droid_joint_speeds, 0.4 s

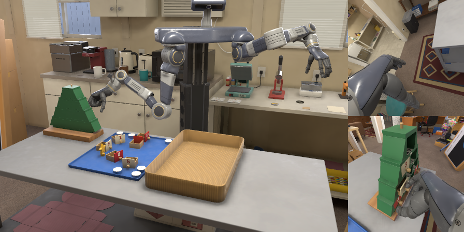R joints 80 18 49 108 22 -85 5, -21 -625 131, 50 -30 -81, -50 -86 1, 36, tips 15 11 124, 15 82 125, 6 44 74, -10 41 66, -21 39 59. L joints 3 109 79 101 -75 -106 -100, 366 472 336, 0 0 -100, -100 0 0, 96, tips 15 12 123, 21 -106 124, 4 -106 125, -13 -107 122, -28 -104 102. Torso joints 617. Base. Camera 1631 -737 629, -90 31 -32, 32 95 0

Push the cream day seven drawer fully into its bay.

[-0.07, 0.01, -0.03, -0.02, -0.06, 0.06, 0.07, 0.62, 0.000, 0.000, 0.000, 0.000, 0.000, 0.000, 0.000, 0.000, 0.000, 0.000, 0.000, 0.000, 0.000, 0.000, 0.000, 0.00, 0.00, 0.00, 0.00, 0.00, 0.00, 0.00, 0.00, 0.000, 0.000, 0.000, 0.000, 0.000, 0.000, 0.000, 0.000, 0.000, 0.000, 0.000, 0.000, 0.000, 0.000, 0.000, 0.000, 0.000, 0.000, 0.000]
